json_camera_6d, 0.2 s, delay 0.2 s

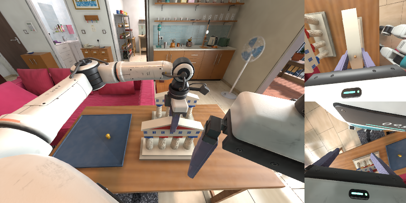R 138 149 167, 0 79 61, -87 -30 39, 128. L 92 106 469, 0 79 62, 0 62 -79, 46. Base. Camera 594, 0 -79 -61
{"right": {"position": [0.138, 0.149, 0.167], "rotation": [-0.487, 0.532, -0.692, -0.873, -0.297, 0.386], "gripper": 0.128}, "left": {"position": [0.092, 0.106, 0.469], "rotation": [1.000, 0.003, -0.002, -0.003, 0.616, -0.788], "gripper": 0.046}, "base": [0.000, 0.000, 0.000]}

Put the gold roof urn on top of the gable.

{"right": {"position": [0.138, 0.149, 0.167], "rotation": [-0.487, 0.532, -0.692, -0.873, -0.297, 0.386], "gripper": 0.128}, "left": {"position": [0.091, 0.104, 0.467], "rotation": [1.000, 0.003, -0.002, -0.003, 0.616, -0.788], "gripper": 0.061}, "base": [0.000, 0.000, 0.000]}
